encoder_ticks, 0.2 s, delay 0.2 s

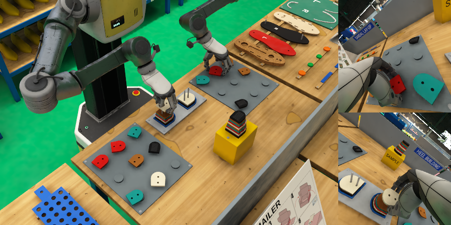R joints 58 66 -61 143 44 -90 88, 541 -193 893, 0 0 -100, 100 -2 0, 42, tips 14 21 134, 26 79 136, 7 78 135, -11 47 60. L joints 78 55 -95 142 43 -99 133, 514 154 823, 0 0 -100, -90 -44 0, 51, tips 13 -18 134, 25 -85 135, 7 -86 135, -11 -43 71. Torso joints 603. Base. Camera 1171 -839 1837, -46 49 -74, 73 68 0
2713,2799,1353,3670,2551,1029,3048,42,14,21,134,26,79,136,7,78,135,-11,47,60,2936,2675,972,3664,2535,924,3566,51,13,-18,134,25,-85,135,7,-86,135,-11,-43,71,603,0,0,2048

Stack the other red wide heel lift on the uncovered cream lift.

2709,2798,1350,3670,2544,1030,3048,27,13,42,130,24,68,134,6,68,132,-11,46,60,2936,2675,972,3664,2535,924,3566,34,15,-36,131,25,-77,134,7,-77,134,-11,-43,68,603,0,0,2048
